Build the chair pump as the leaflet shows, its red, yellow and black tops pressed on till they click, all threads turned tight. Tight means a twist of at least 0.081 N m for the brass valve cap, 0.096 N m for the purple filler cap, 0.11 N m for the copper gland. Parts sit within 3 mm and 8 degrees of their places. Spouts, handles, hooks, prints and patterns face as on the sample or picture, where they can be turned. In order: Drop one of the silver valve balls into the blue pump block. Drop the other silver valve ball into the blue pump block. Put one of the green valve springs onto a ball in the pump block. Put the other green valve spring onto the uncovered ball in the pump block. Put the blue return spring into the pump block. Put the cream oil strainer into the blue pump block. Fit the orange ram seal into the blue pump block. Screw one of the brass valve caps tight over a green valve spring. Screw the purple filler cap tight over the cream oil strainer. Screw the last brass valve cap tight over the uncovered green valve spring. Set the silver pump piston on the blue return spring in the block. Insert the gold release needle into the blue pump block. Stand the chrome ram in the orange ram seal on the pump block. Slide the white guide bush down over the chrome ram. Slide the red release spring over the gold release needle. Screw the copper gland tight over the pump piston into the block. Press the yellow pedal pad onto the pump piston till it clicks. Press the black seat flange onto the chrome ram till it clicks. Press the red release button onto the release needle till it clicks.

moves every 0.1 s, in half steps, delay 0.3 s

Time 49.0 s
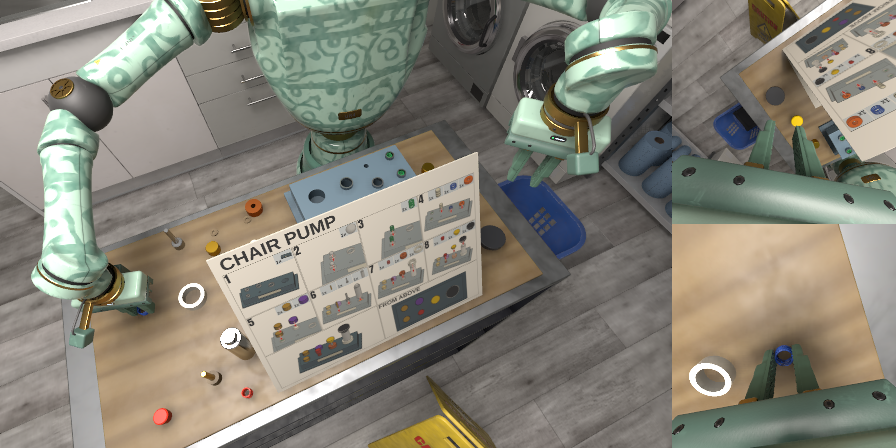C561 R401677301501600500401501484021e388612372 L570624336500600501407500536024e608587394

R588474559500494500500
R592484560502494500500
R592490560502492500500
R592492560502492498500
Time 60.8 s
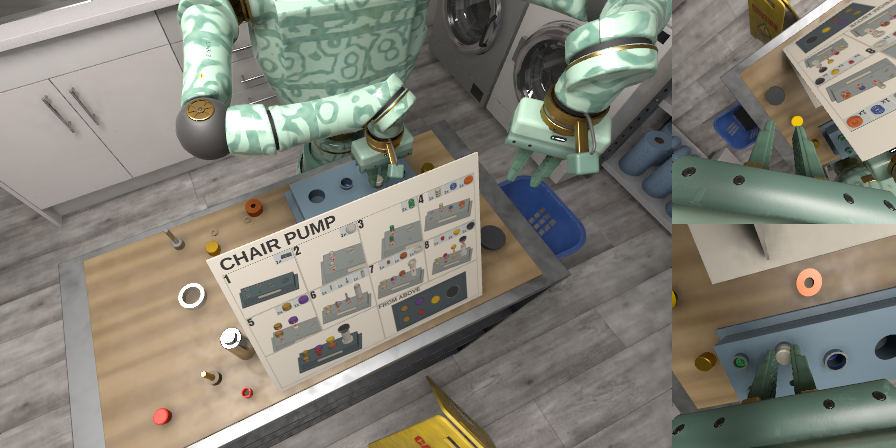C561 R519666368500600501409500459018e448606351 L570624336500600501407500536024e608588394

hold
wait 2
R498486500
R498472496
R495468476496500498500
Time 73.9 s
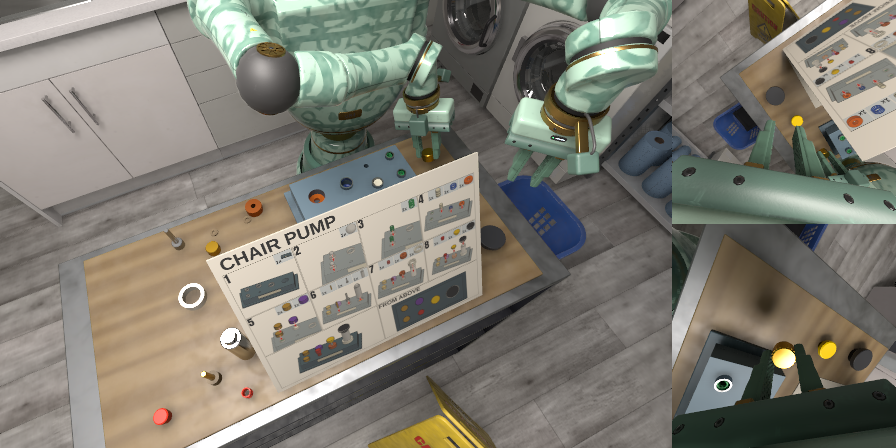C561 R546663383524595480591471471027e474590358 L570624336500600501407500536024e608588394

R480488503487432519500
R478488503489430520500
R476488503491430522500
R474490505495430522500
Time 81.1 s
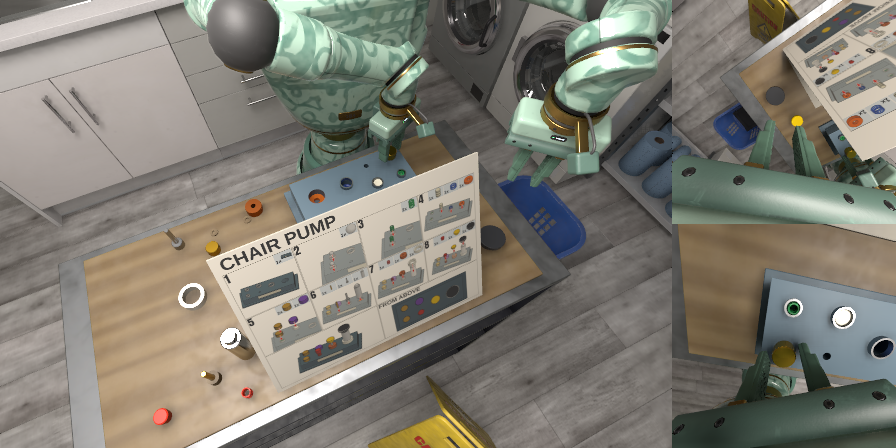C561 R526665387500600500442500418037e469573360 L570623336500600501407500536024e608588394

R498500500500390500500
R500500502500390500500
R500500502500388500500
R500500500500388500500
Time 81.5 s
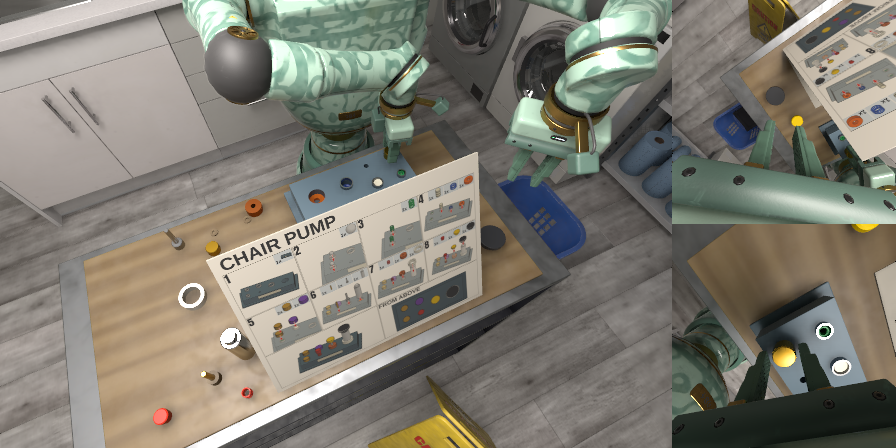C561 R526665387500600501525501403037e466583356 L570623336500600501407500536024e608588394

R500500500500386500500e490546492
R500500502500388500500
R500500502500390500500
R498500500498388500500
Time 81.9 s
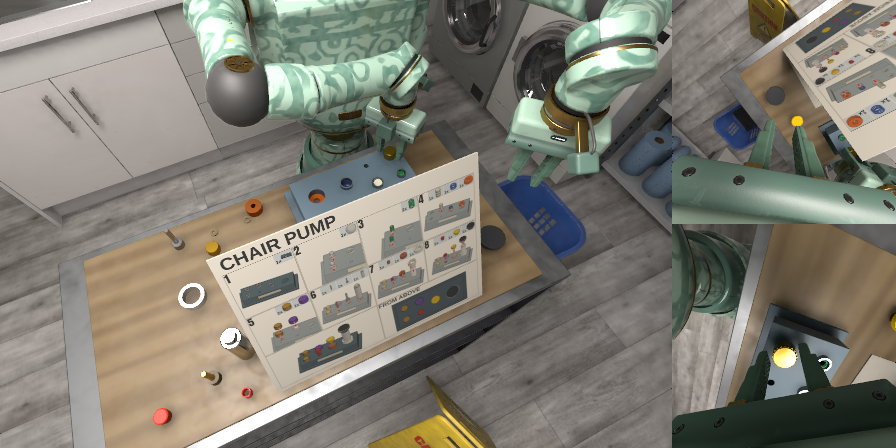C561 R526665387500600501590501456037e464592354 L570623336500600501407500536024e608588394

R498498500500388500500
R500498502500388500500e492546500
R500500502500388500500
R500500502500388500500
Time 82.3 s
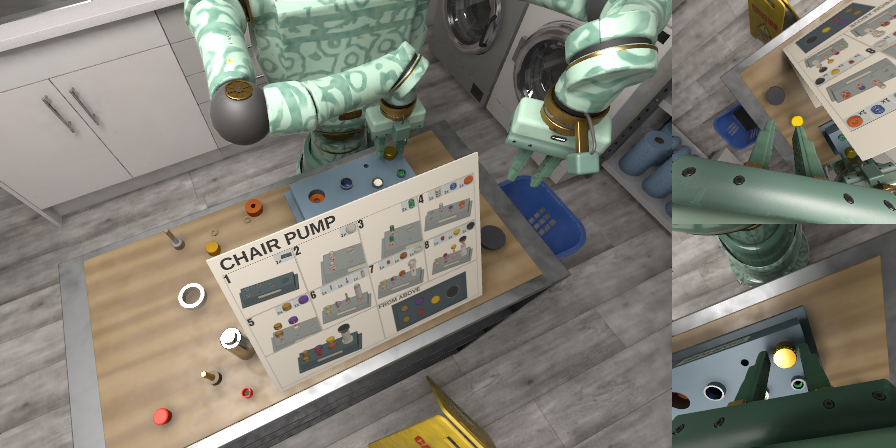C561 R526665386500600500592500540037e462601353 L570624336500600501407500536024e608588394

R500500500500388500500
R500500500500388500500
R500500500500390500500e498544508
R500500502500388500500
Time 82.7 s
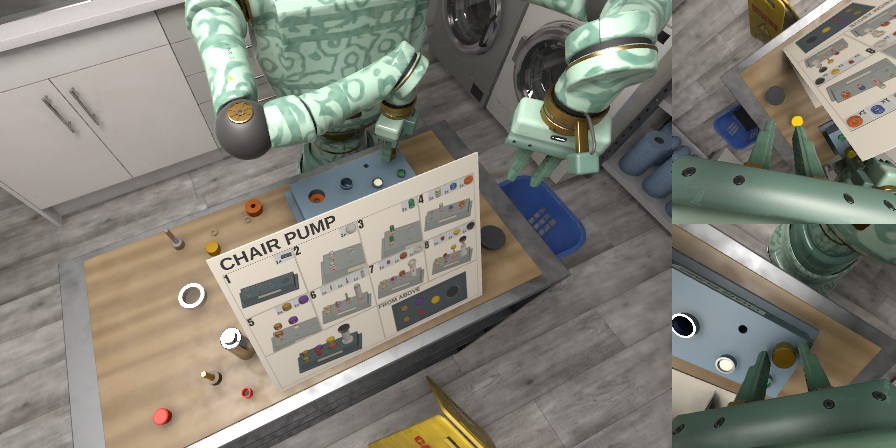C561 R526665387500600500529500596037e461610353 L570624336500600501407500536024e608588394

R498500502500404500500
R498500502500434500500
R500498500500464500485
R500498500500486500500
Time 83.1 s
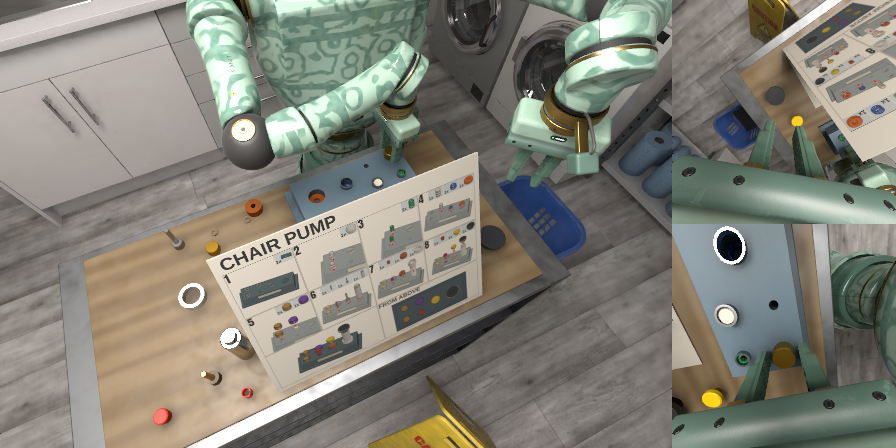C561 R526665386500600500448500586037e461619355 L570624336500600501407500536024e608588394

hold
hold
R500500502500526500495
R500500502500574500500e500480494
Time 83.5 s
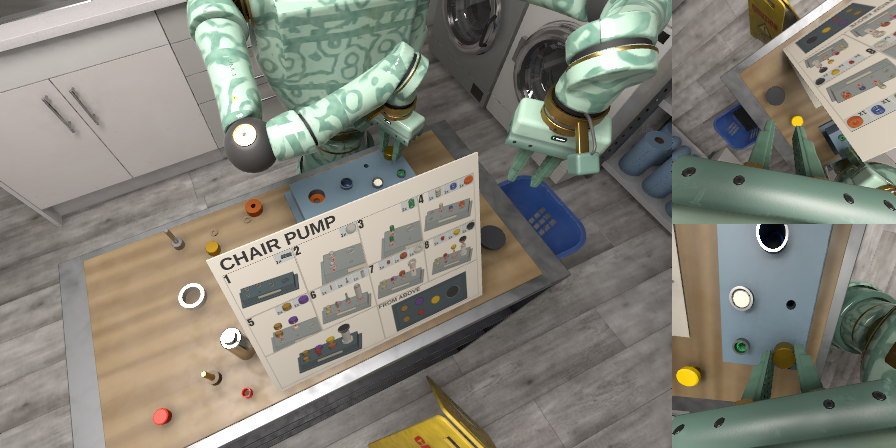C561 R526665386500600501429500570027e461622356 L571624336500600501407500536024e608588394

R500500502500606500500
R500500502500612500500
R500500502500614500500
R500500502500616500500e502462494
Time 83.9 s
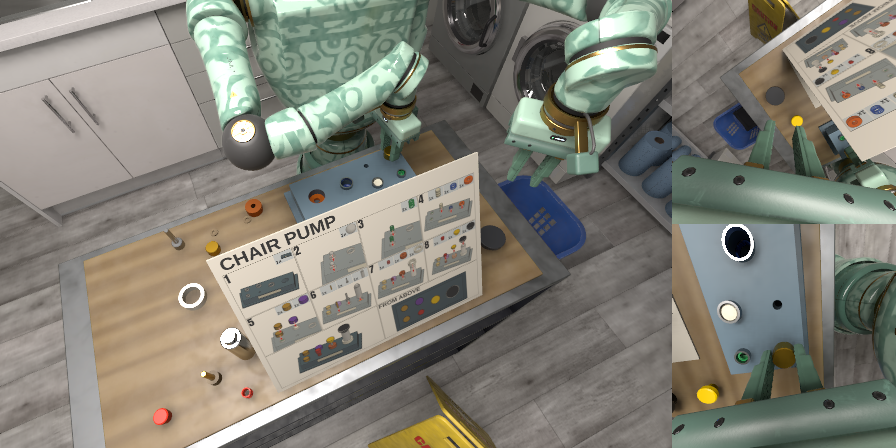C561 R526665386500600500460500592026e461620355 L570623336500600501407500536024e608588394

R500500502498616500500
R500500500500616500500
R500500500500616500500
R500500500498616500500e506462500
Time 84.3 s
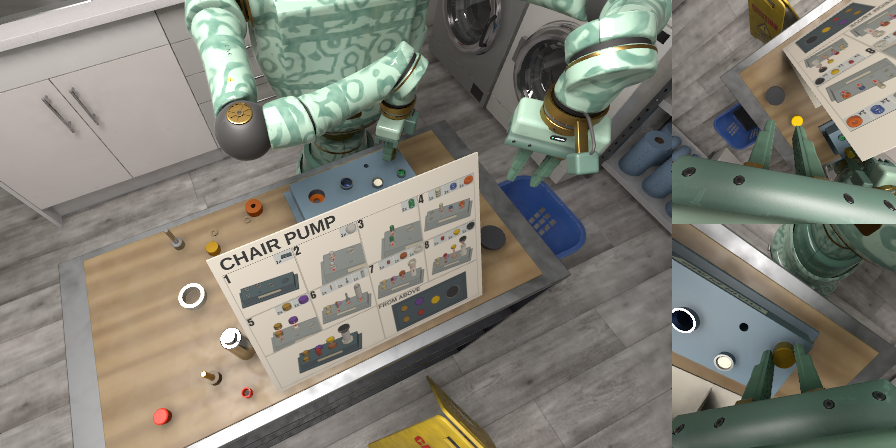C561 R526665387500600501545499589026e461610353 L570624336500600501407500536024e608588394

R500500500500616500500
R498500500500616500500
R498500500500616500500
R498500500500614500500
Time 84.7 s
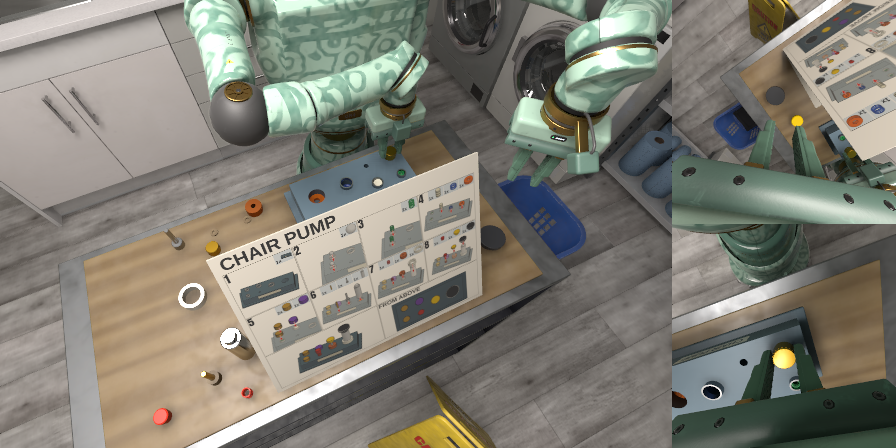C561 R526665387500600500598500521026e462601353 L570624336500600501407500536024e608588394

R498500500500614500500
R498500500500616502500
R498500500500614502500
R496500500500614500500
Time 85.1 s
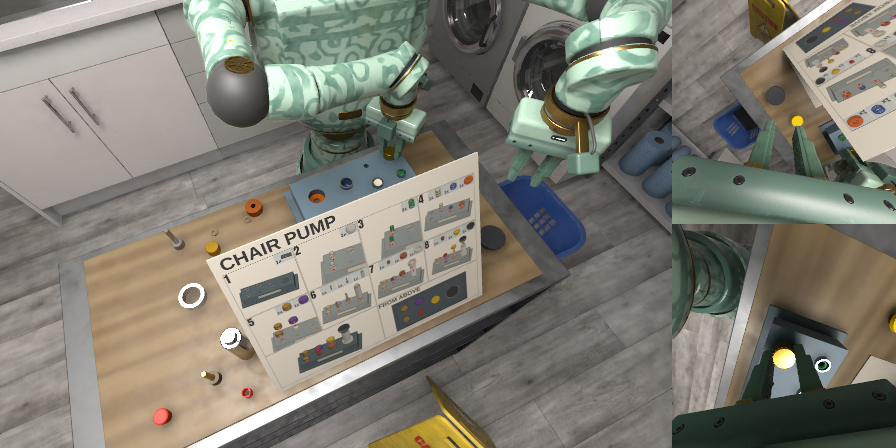C561 R526665387501600501578500437026e464592354 L571624336500600501407500536024e608588394

R496500500500614500500e513464514
R496500500500616502500
R496500502500614502500
R496500502500616502500
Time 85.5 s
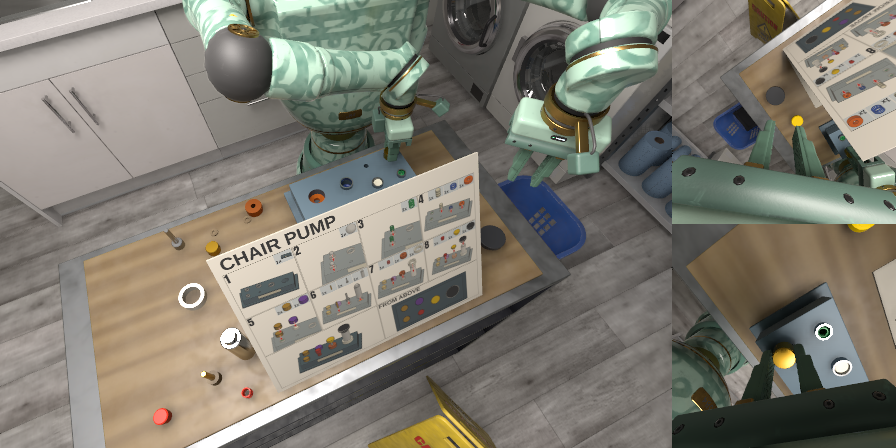C561 R526665387501600501501501400026e466582356 L571624336500600501407500536024e608588394

R496500502500616500500
R496500502500614500500
R496500502500614500500
R498500504500614500500
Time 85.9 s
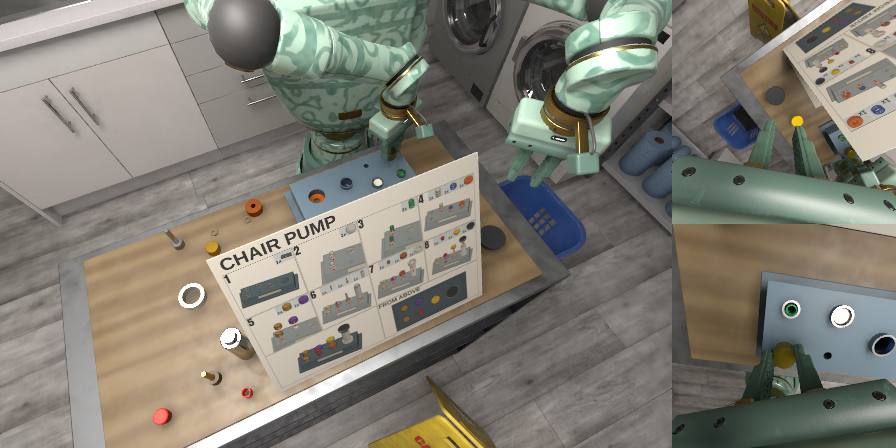C561 R526665386500600500422500437026e470573360 L571624336500600501407500536024e608587394

R498500502500588500500
R498500502500540500500
hold
hold
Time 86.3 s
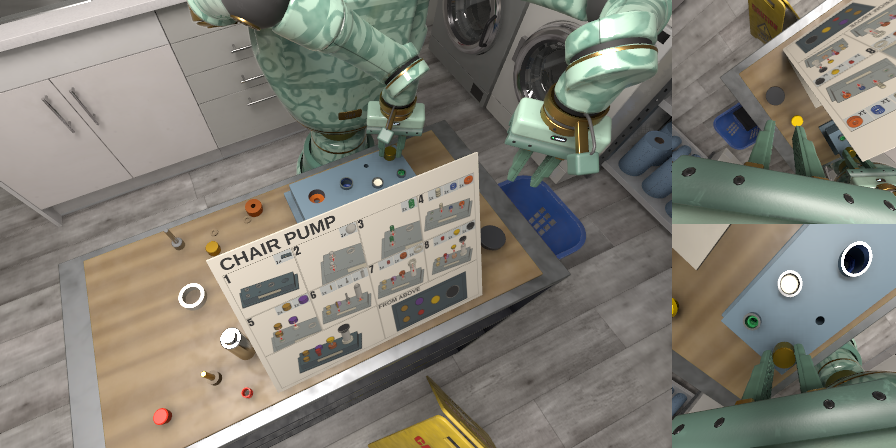C561 R526666386500600500402500517026e474563367 L570624336500600501407500536024e608587394

R498500502500500500510
hold
hold
hold
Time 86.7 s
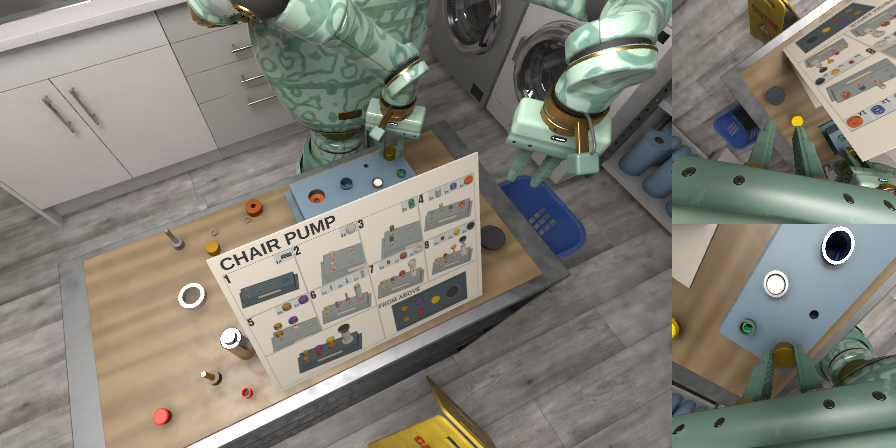C561 R526666386500600500404500527026e476561369 L570624336500600501407500536024e608587394

R500498502500490500500
R500498502500450500500
R500500502502410500500
R500502500502392500500
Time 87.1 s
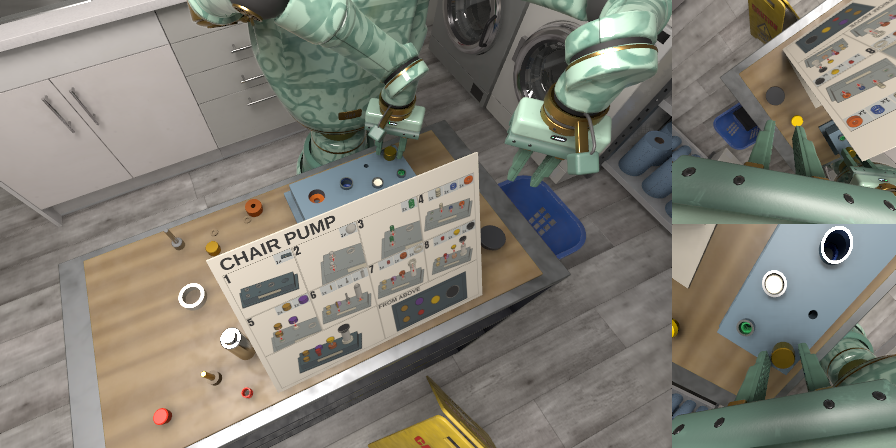C561 R526666387500600500404500526036e476561369 L570624336500600501407500536024e608587394

R500500500500388500500
R500500502498388500500
R500500502500388500500
R500500502500388500500
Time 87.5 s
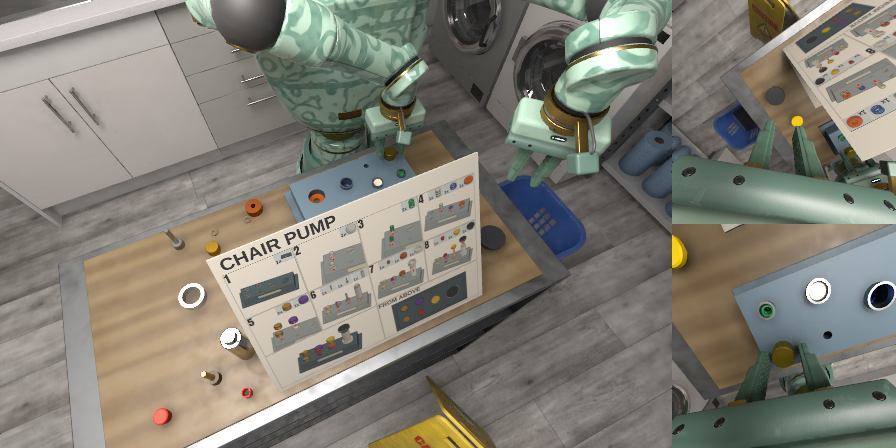C561 R526666386500600501408500460036e472568363 L570624336500600501407500536024e608587394

R500500500500388500500
R500500502500388500500
R500500502500388500500
R498500502500390500500
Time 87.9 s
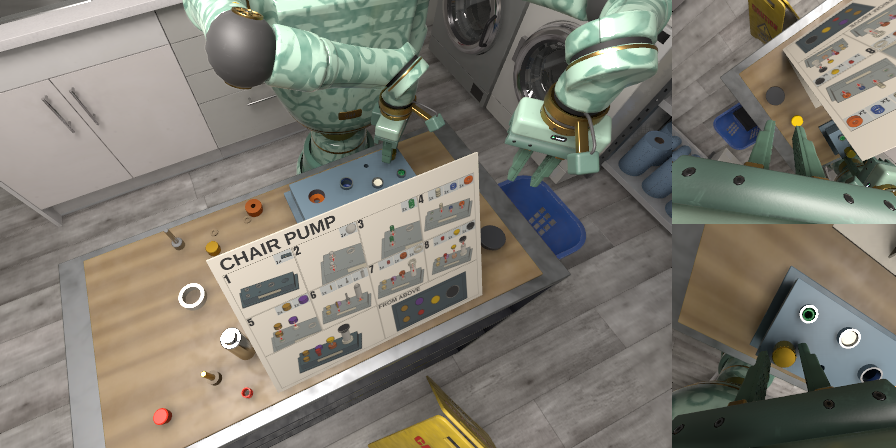C561 R526666387500600501471501404036e468578358 L570624336500600501407500536024e608587394

R498498500498388500500
R500498500498388500500
R500500502500388500500e492546492
R500500502500386500500
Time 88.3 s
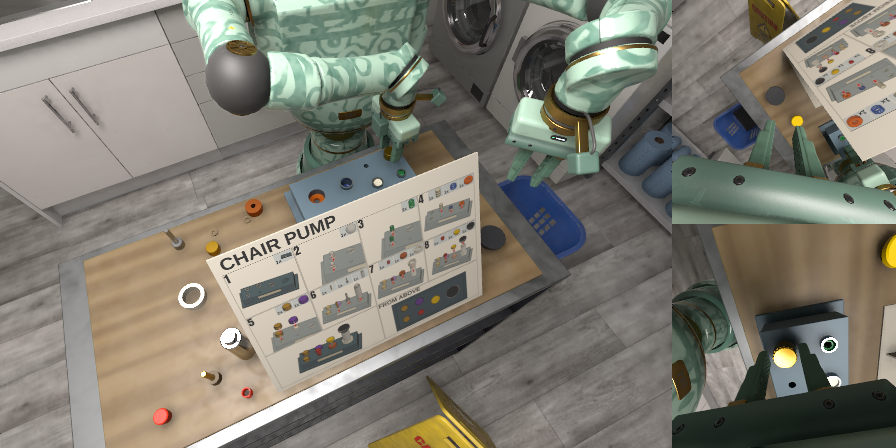C561 R526666387500600501554501416036e465587355 L570624336500600501407500536024e608587394

R498500500500386500500
R498500500500390500500
R500500502500390500500
R500500502500388500500e494544500
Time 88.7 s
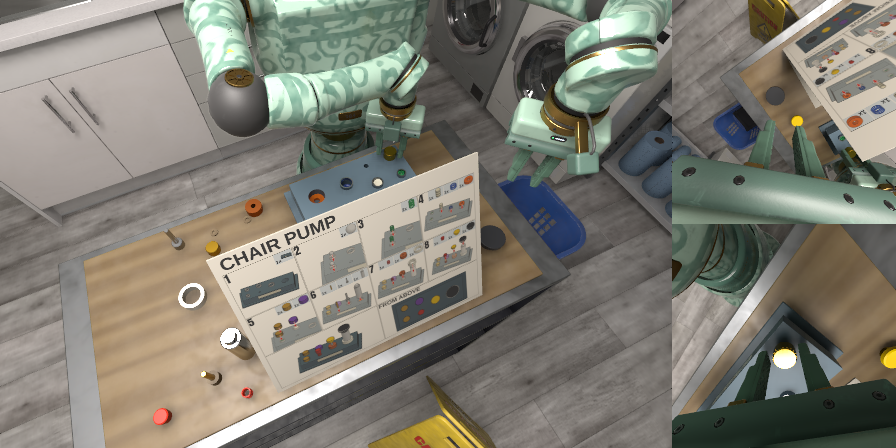C561 R526665387500600501599500488036e463596353 L570624336500600501407500536024e608588394

R500500500500388500500
R500500500500388500500
R500498500500388498500
R500498502500386498500e496542506
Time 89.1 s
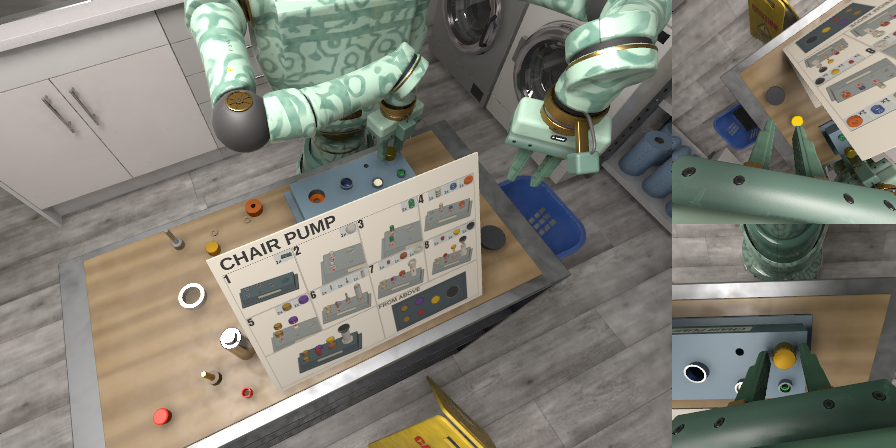C561 R526665387500600501574499567036e462605353 L570624336500600501407500536024e608588394

R498500500498386500500
R500500500498388500500
R500500502500394500500e500542512
R500500502500420500500
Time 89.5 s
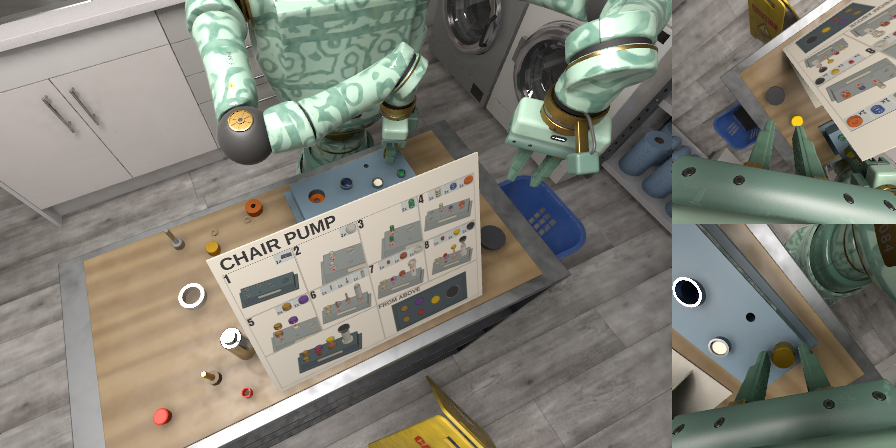C561 R526665387500600501497499600036e461614354 L570624336500600501407500536024e608588394

R500500500500450500485
R500500500500476500500
R498500502
hold
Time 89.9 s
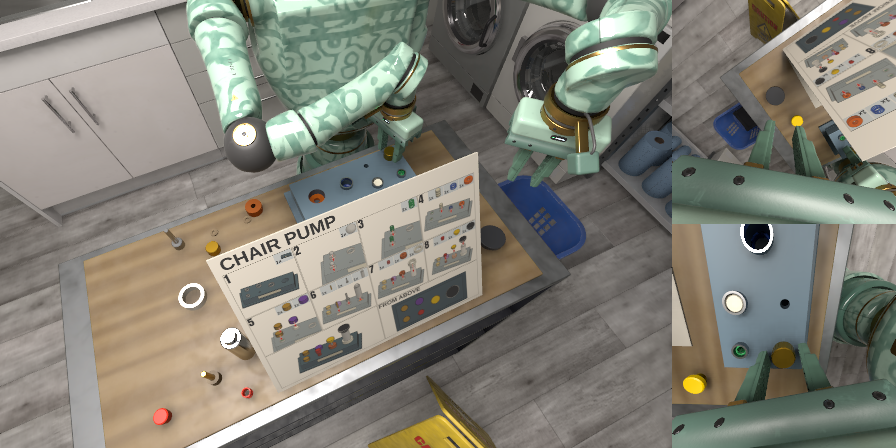C561 R526665386501600500433500575031e461622356 L570623336500600501407500536024e608588394

R498500502500510500500
R498500502500550500500
R498500502500592500500
R498500502500614500500e502462490
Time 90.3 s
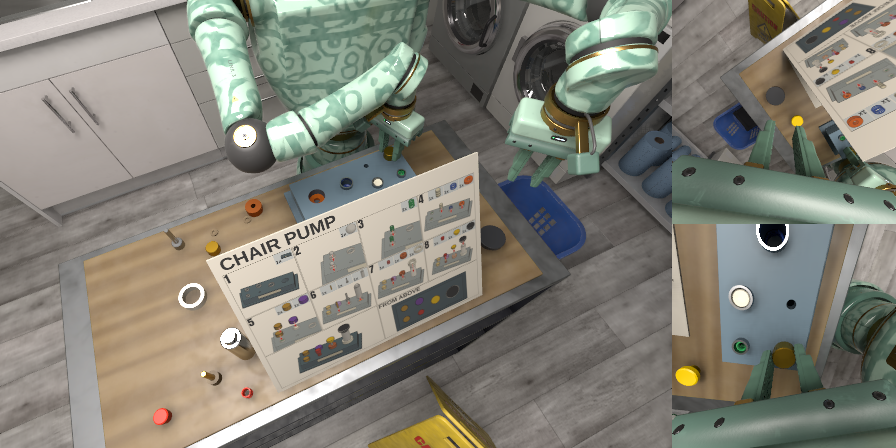C561 R526665386501600500429500571027e461623356 L571624336500600501407500536024e608588394

R498500502500618500500
R498500502500616500500
R498500502500616500500
R498500502500616500500
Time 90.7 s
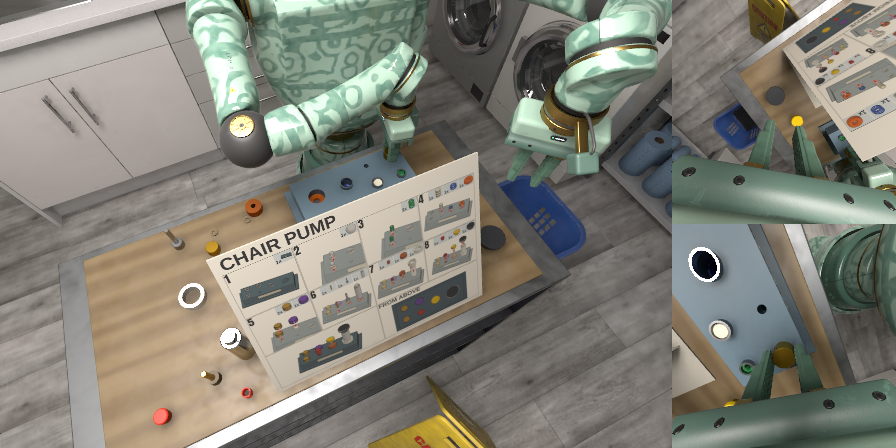C561 R526665386501600500491500600027e461617355 L570624336500600501407500536024e608588394

R498500502502616500500e504464498
R498500502502616500500
R498500502500616500500
R498500502500614500500
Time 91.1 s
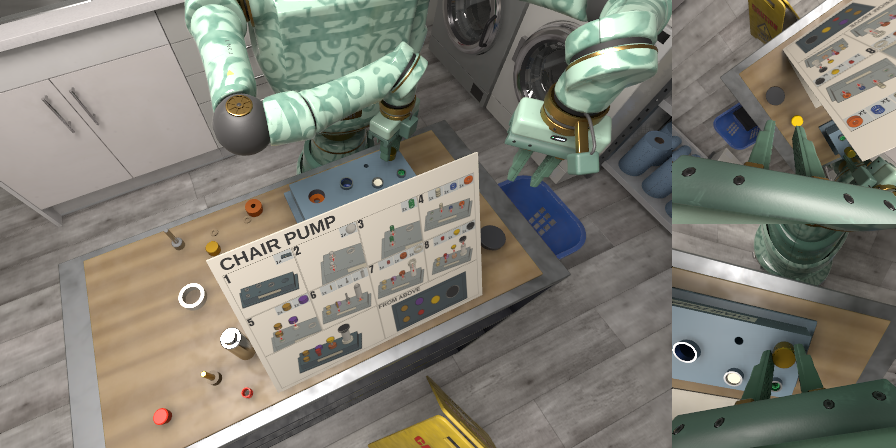C561 R526665387501600500571500570027e461607353 L571624336500600501407500536024e608588394

R498500502502616500500
R498500502502616500500e506464504
R498500502500616500500
R498500502500616500500
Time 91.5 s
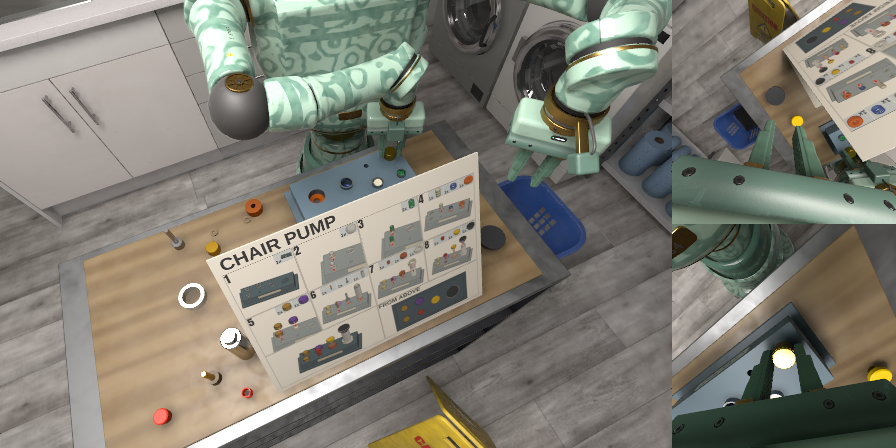C561 R526666387500600500599500488027e463598353 L571624336500600501407500536024e608588394

R498500502500614500500
R498500502500612502500
R498500502500616500500
R498500502500616500500
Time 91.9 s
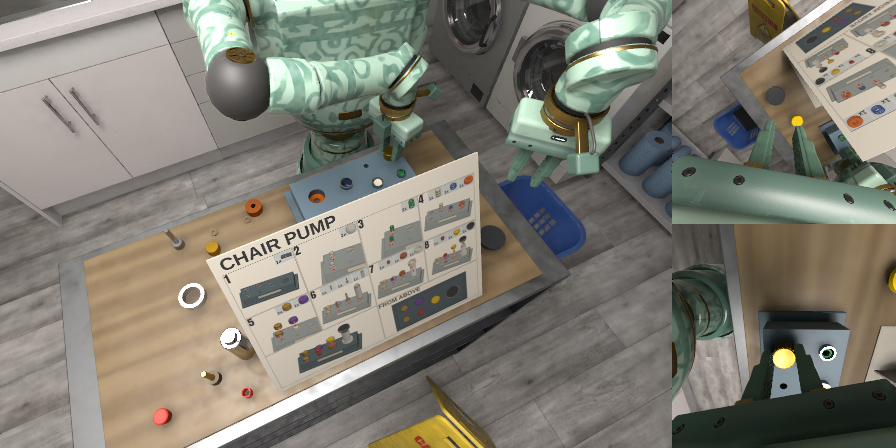C561 R526666387501600500553500415027e464589354 L571624336500600501407500536024e608588394

R498500502502614500500
R498500502502614500500
R498500502502614500500
R498500502500616500500
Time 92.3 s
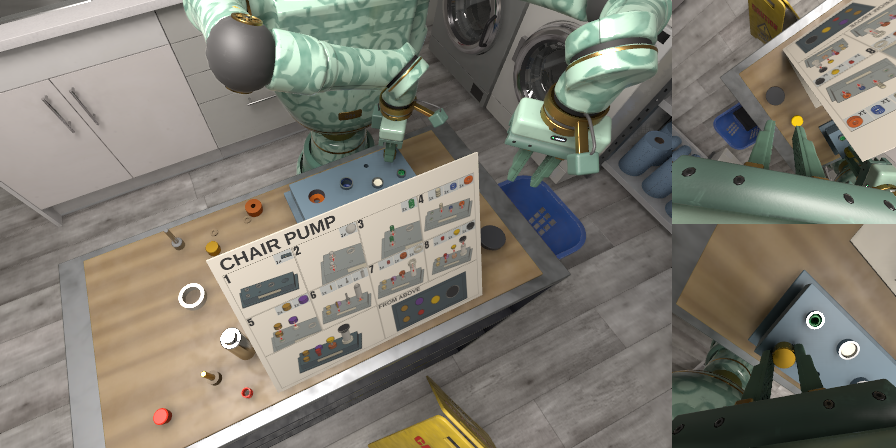C561 R526666387500600500468500405027e467579357 L570624336500600501407500536024e608588394

R498500502500616500500
R498498502502614500500
R498498502502606500500
R498498502500566500500
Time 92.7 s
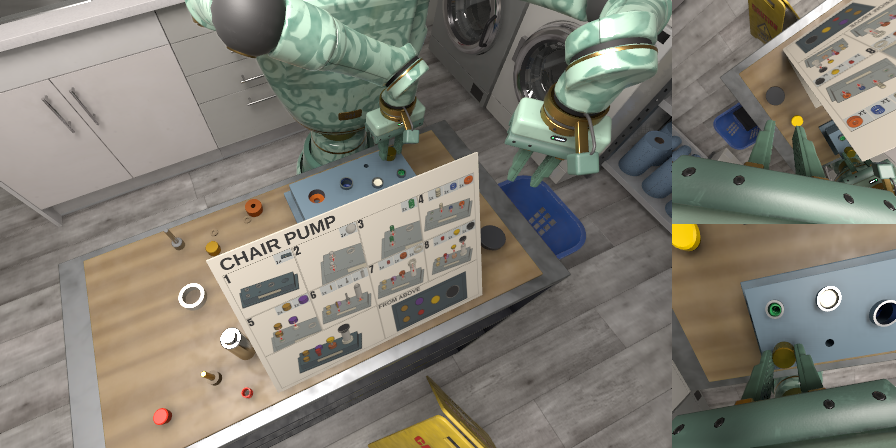C561 R526666386500600500406500465027e471569363 L570624336500600501407500536024e608588394

R498498502500524500500
hold
hold
R498498502500498500510
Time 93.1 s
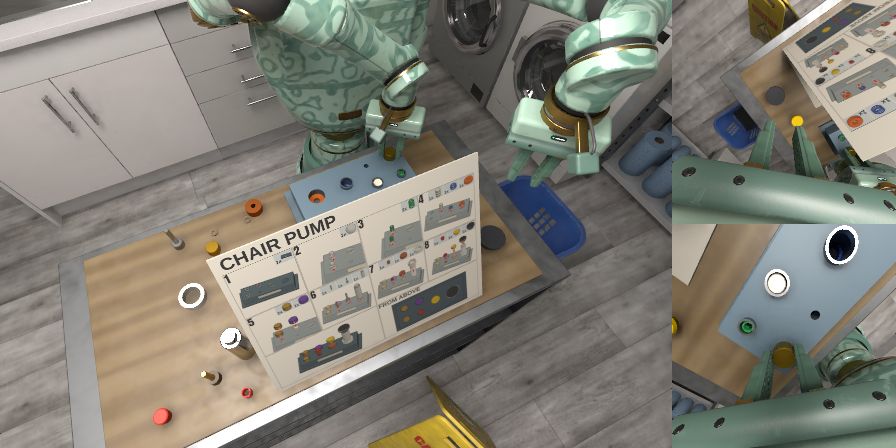C561 R526666386500600501404500527027e475562369 L571624336500600501407500536024e608588394

hold
hold
hold
R500500500500474500500
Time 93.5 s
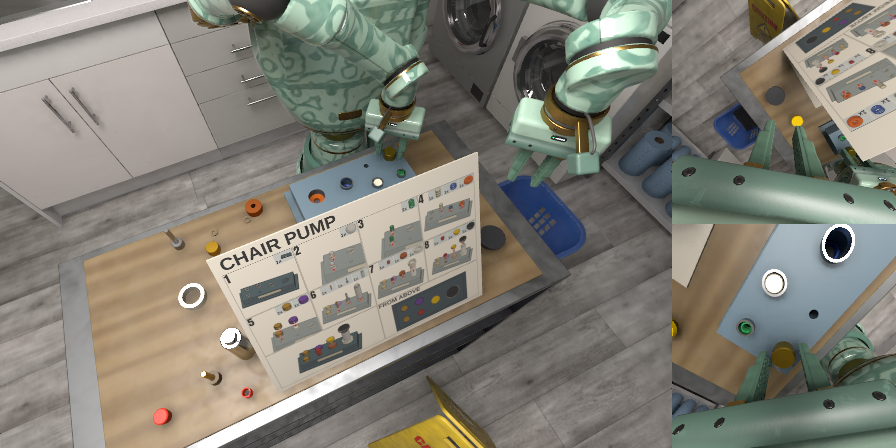C561 R526666387500600501404500528037e475562369 L570623336500600501407500536024e608588394

R500500502498428500500
R500500502498396500500
R500500500500388500500
R500500500500386500500
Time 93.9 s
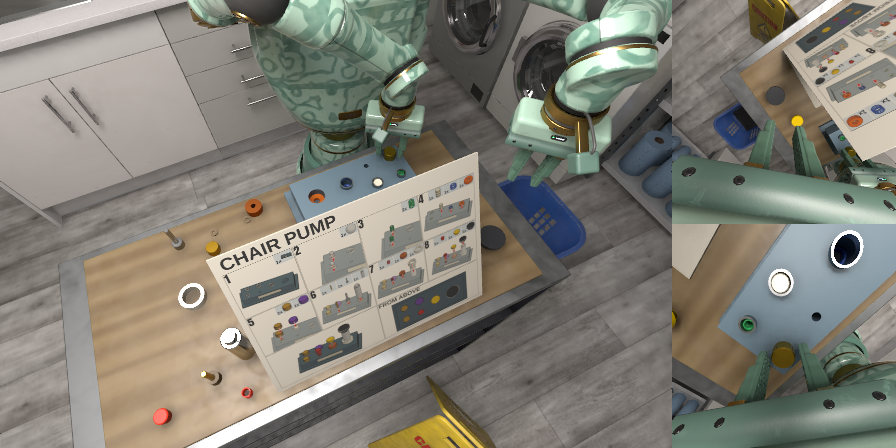C561 R526666387500600501401500511037e475563368 L571623336500600501407500536024e608588394

R500500500500388500500
R500500502500390502500
R500500502500388500500
R500498502500388500500
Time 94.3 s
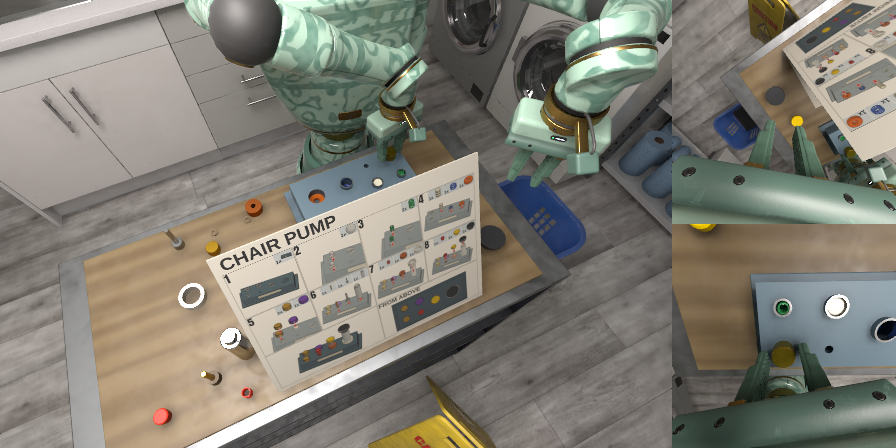C561 R526666387500600500426501432037e470572361 L570624336500600501407500536024e608588394

R498500502500390500500
R500500500500388500500e487546486
R500500500498388500500
R500500502498388500500
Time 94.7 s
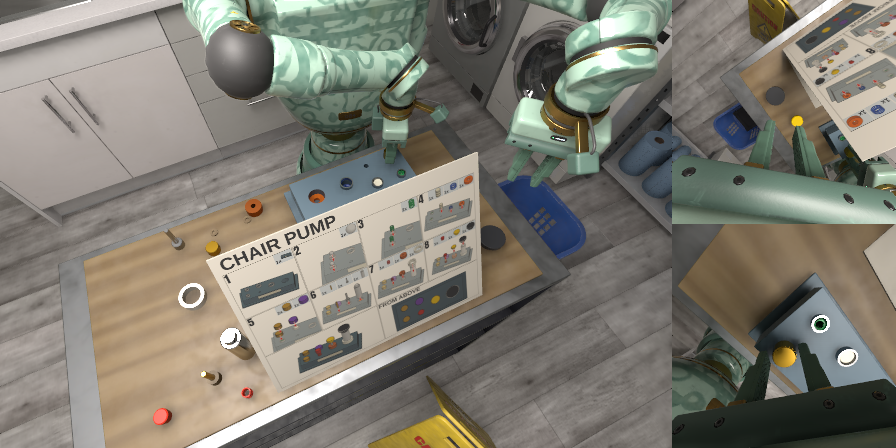C561 R526666387500600501504501400037e467581357 L570624336500600501407500536024e608588394

R498500502500388500500
R498498502500388500500e488544492
R500500502500388500500
R500500500500388500500
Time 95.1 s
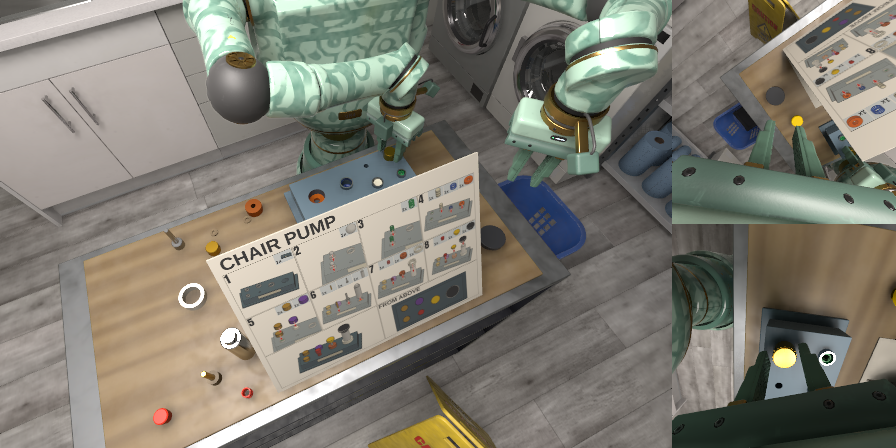C561 R526666387500600500579500438037e464591354 L570624336500600501407500536024e608587394

R500500500500388500500
R500500502500388500500
R500498502498388500500e496542502
R498498500498388500500
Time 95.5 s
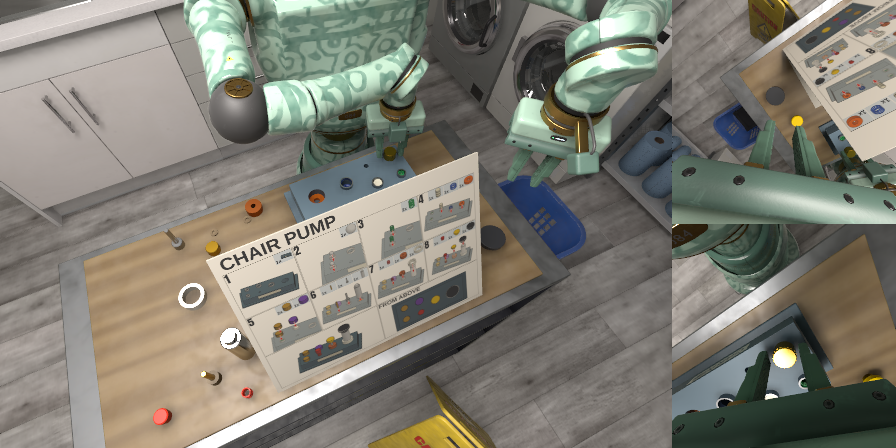C561 R526666387500600501598500520037e462600353 L570624336500600501407500536024e608588394

R498500500500390500500
R500500502500390500500
R500500502500388500500
R500500500500388500500e498544508
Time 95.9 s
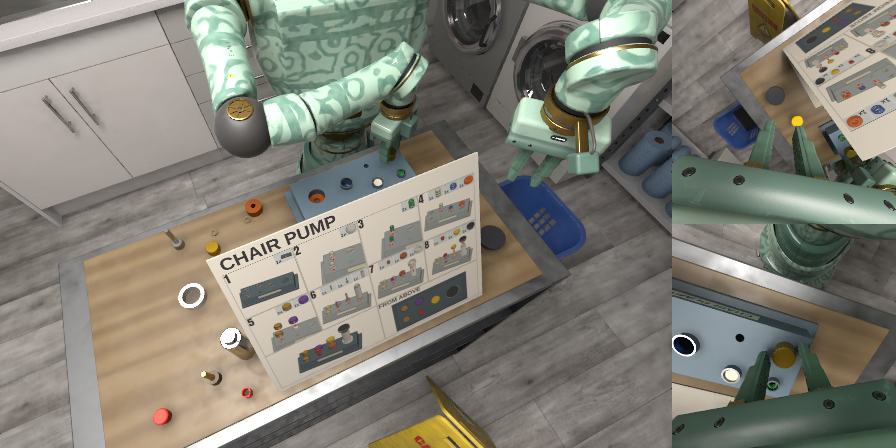C561 R526666387500600500549500587037e461609353 L570624336500600501407500536024e608587394

R500500500500386500500
R500500500500404500500
R500500502500434500500
R500500502500466500485
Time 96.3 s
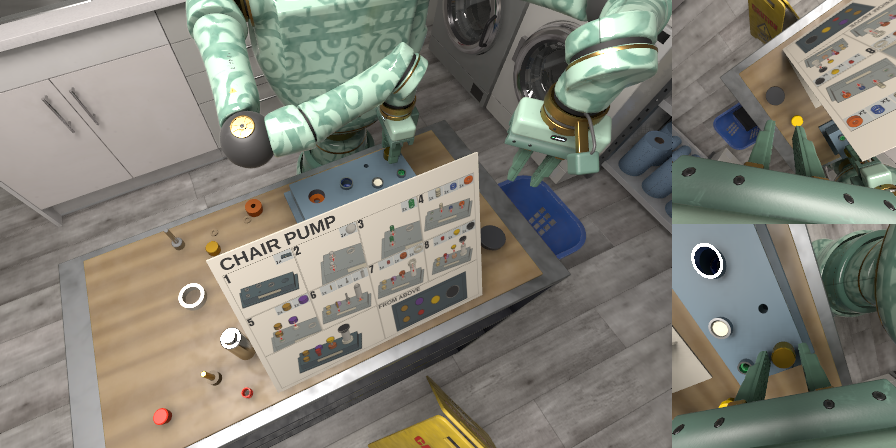C561 R526666386500600500455500590037e461620355 L570624336500600501407500536024e608588394

R498500502500486500500
hold
hold
R498500502500528500500e500494498
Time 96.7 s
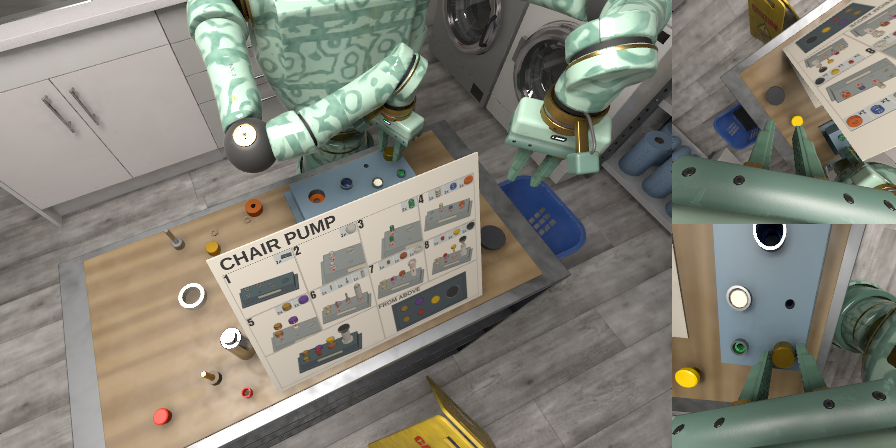C561 R526666386501600500429500570027e461622356 L570623336500600501407500536024e608588394

R498500502500576500494
R498500502500606500500
R498500502500616500500e500460490
R498500502500618500500
